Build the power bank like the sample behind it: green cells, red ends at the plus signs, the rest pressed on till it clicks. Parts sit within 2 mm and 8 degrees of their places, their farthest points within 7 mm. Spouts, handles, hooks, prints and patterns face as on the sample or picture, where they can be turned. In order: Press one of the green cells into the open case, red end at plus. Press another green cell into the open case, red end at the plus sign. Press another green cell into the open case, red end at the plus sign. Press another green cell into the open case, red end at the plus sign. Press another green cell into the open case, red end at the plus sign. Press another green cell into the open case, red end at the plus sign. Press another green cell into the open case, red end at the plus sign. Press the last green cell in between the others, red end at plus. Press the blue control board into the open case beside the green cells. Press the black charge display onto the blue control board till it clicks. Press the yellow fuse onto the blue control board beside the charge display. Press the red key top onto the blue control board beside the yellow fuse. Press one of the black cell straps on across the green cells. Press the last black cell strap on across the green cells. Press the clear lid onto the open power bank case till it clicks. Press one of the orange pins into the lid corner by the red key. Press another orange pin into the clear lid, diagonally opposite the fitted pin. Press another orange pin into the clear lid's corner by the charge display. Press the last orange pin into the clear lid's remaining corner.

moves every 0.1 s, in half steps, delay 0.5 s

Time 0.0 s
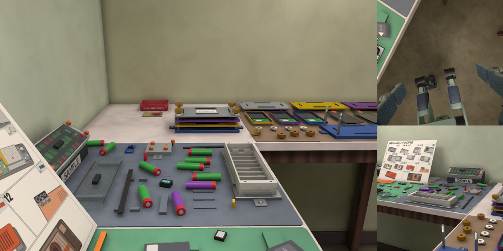C517 R599534348500600500565500576138e645441276

hold
B502499500
B507496500
B514492500
B520488500
B527484500
B534480501
B539476501
B543474500
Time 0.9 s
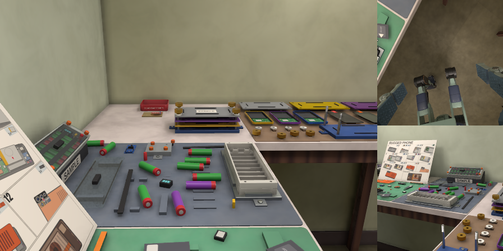C517 R599534350500600501565500576138e645441277

B548471500
B552469500
B555467501
B557466501
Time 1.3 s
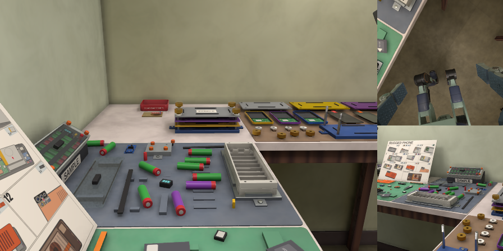C517 R594534364500600501565500576138e640441290

B559465501
B560464500
B560464500
B559465500
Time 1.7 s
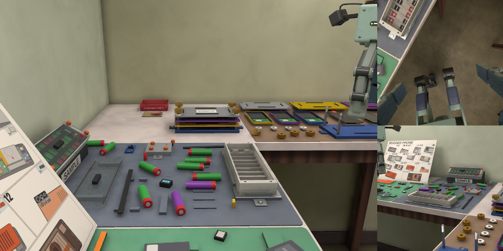C517 R586534388500600501565500576138e633441313

B558466501
B555468501
B552469501
B548471500
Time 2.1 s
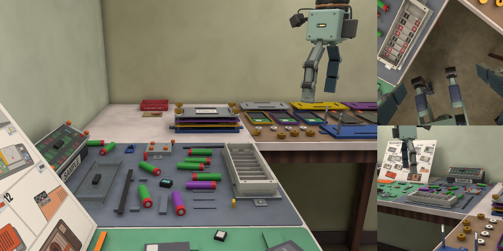C517 R576534418500600500565500576138e623441342

B544473500
B539477500
B533480501
B528484501
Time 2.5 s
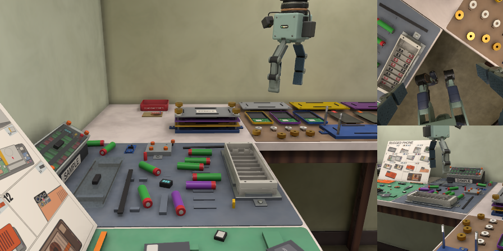C517 R566534445500600500565500576138e614441370

B522487500
B515491500
B508495500
hold
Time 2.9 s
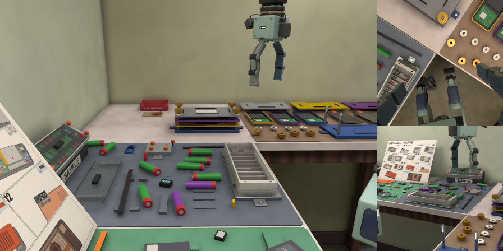C517 R559534466500600500565500576138e606441392

hold
hold
hold
hold
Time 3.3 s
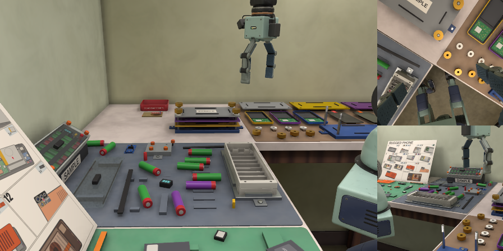C517 R556534475500600500565500576138e603441403

R489490480500500500460
R474482455500500500460
R459484431500500500460
R453492418500500500460
R449496411500500500460
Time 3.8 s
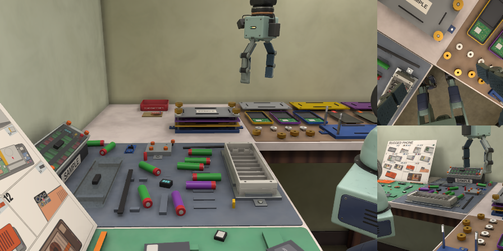C517 R556534475500600500565500576138e602441404

R446500408499500499460
R447504409497500500460
R447506409497500500460
R447506409499500501470
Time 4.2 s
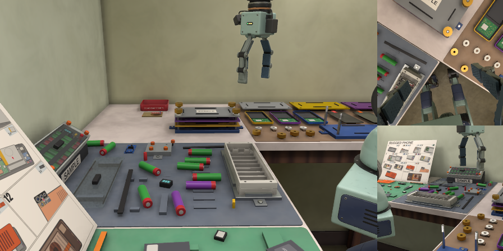C517 R551532466500600501565500576118e604440399

R446508411
R447510409
R446514411
R446516411
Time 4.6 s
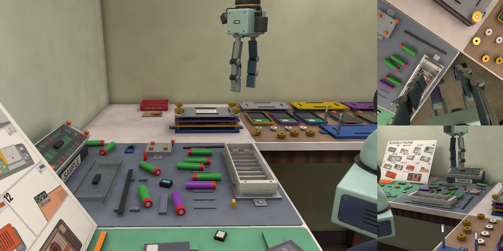C517 R539532446500600501565499576060e607440394

R447518412
R449522411
R450528415
R457536428
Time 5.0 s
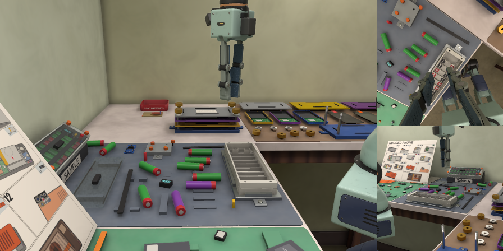C517 R528533426500600501565499576030e606440393

R468540445
R482526470
hold
R501500501500502500500
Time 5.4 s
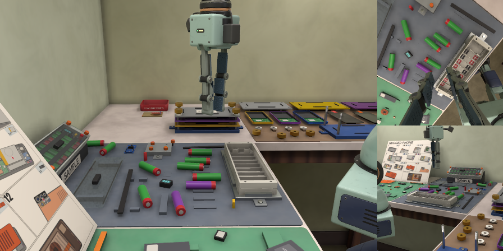C517 R516538406500600500565500576030e599441394

hold
hold
R481504512
R461510526
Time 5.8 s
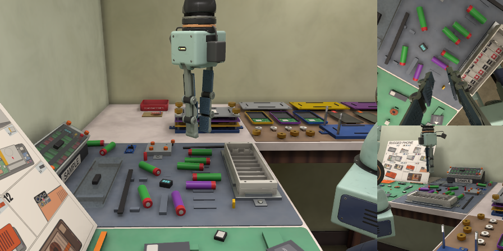C517 R509545394500600500565500576030e590442396

R444520539
R434524546
R429530550499502501500
R428534549
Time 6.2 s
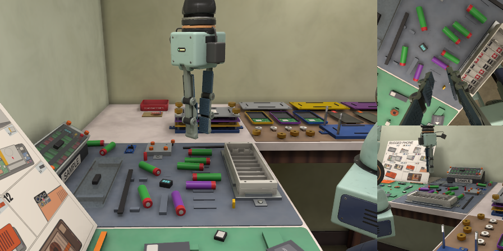C517 R509545394500600500566500576030e590442396

R434542546
R441548539
R460546527501500504500
R478540515
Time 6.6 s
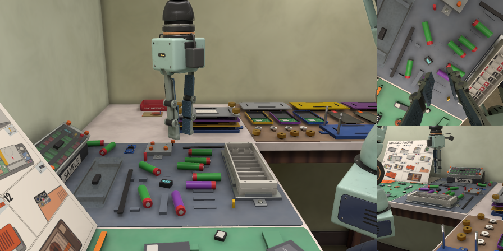C517 R497548401501600500566499576030e579447401

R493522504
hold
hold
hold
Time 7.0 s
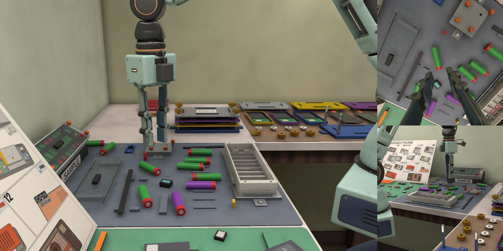C517 R483558411501600499566500575030e564455408

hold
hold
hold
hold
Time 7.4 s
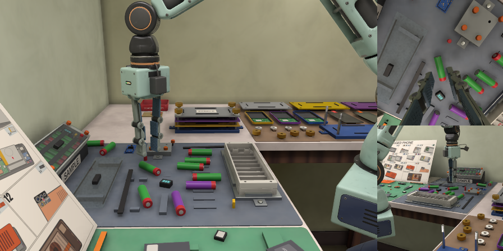C517 R480563413499600500566501575030e561458410

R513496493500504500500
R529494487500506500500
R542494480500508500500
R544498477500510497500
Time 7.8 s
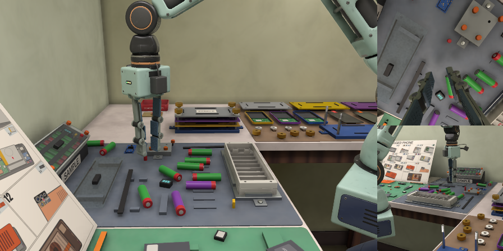C517 R480563413499600500566501575030e561458410

R539504480501508499500
R529508484500506500500
R517506492
hold
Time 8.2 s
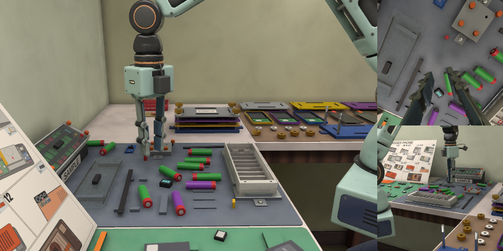C517 R483562412499600500568501573030e564456408

hold
hold
R499520499
R499542499
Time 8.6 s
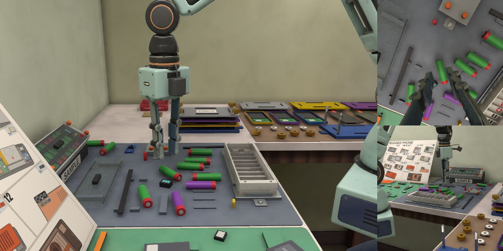C517 R491563408499600500572500569030e570451405

R500548500
R500538500
R501528501
R500518503
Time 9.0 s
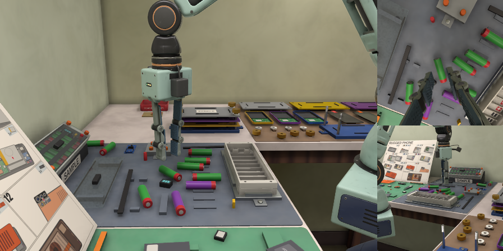C517 R492563407499600500573500569030e570451405

R500510500
hold
R500500500
hold
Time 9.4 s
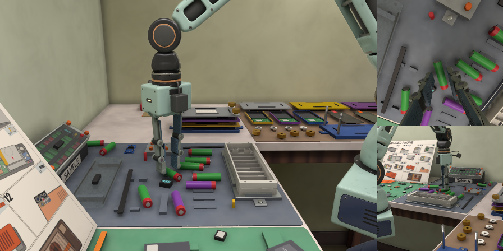C517 R492572407500600500573500569030e566454406

R500498500500500500482
R500500500
hold
hold
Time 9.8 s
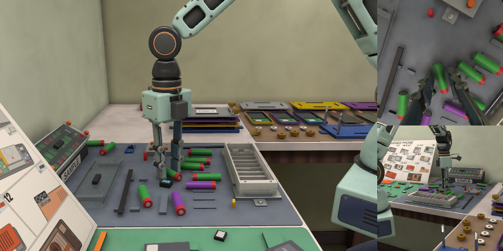C517 R492575407499600500573500569030e565455407

R500496500
R500478500500500500494
R504460502500498500500
R529454514507482499500
R559458527513466499500
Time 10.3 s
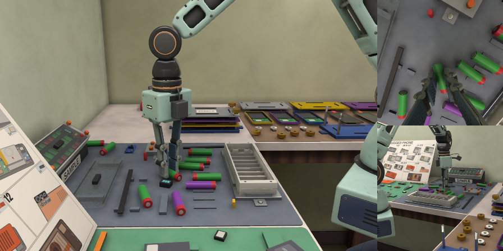C517 R492575407499600500573500569017e565455407

R578468533514458498500
R584478536516456496500
R587484536516456493500
R587488536517458492500
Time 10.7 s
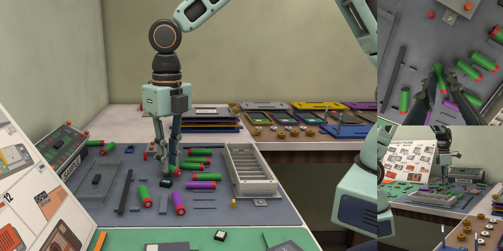C517 R492570407499600500572500569017e567453406

R588492538517458489500
R587496536517458489500
R578502533514462489500
R566508529513468490500
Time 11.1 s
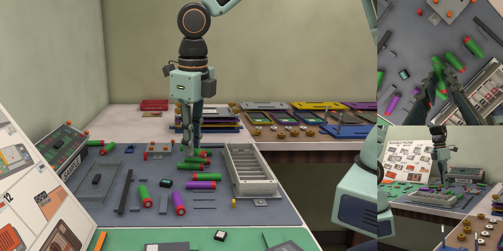C517 R508563414498599511549492587017e582445402

R540516520509478492500
R520520509506488495500
R506514503
hold
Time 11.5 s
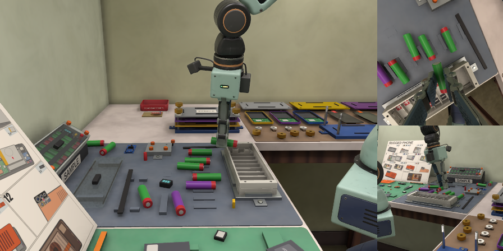C517 R527561422499597523517478596017e598441395

hold
R500500500
R500502500
R500508500500502497500
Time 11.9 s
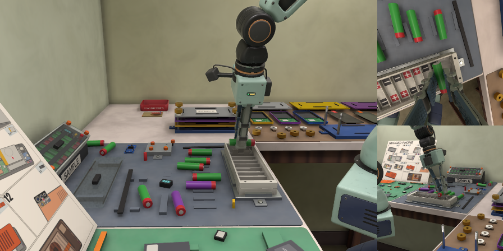C517 R537564427499596530499470596017e603440393

R499514501500502494500
R499518501
R500516500
R501510499
hold
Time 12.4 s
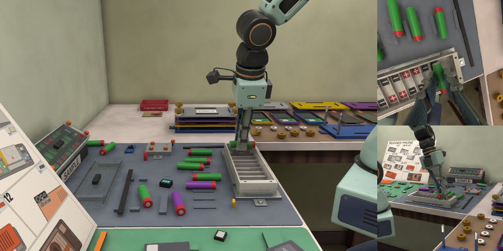C517 R537565427499595530498470595017e602440393

hold
R499502499499500499510
R499502499499500499506
hold
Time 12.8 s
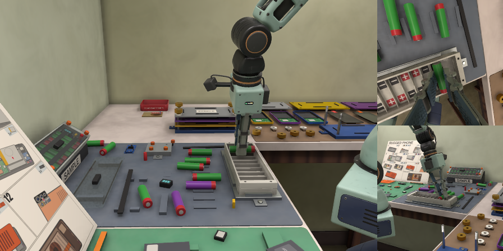C517 R537569427502595530498470595017e598441395

hold
R501494499
R500484494
R504480496484500501500
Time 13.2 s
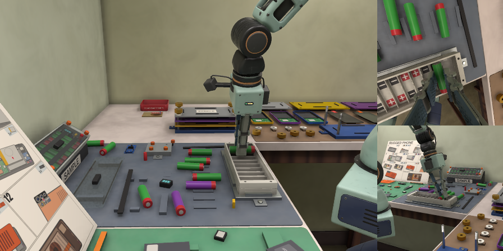C517 R537569427502595530498470595020e598441395

R508484500462500503500
R510486507449500504500
R503490506463500505500
R499496501
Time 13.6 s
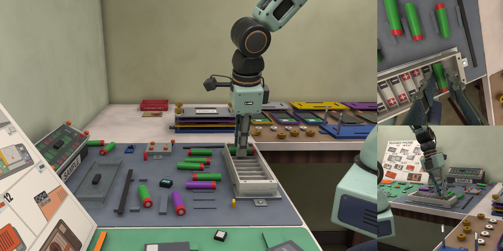C517 R537568427502595530498470595023e598441395

R499500499497498500500
hold
hold
R501500499500500500477
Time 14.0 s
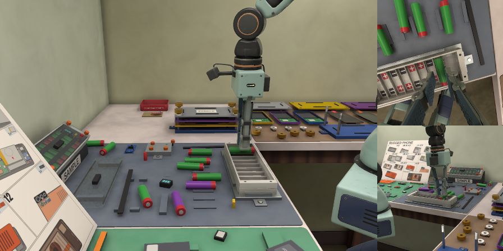C517 R538564427500600503499497600023e602440396

hold
R500500500
hold
hold
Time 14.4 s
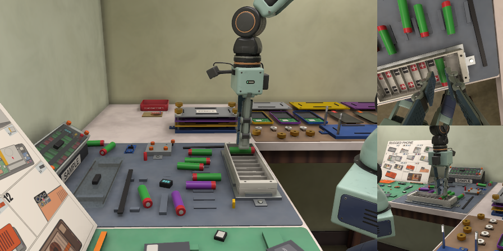C517 R538564427500600500498500600023e601441397

hold
R500502500
R500510500
R500522500
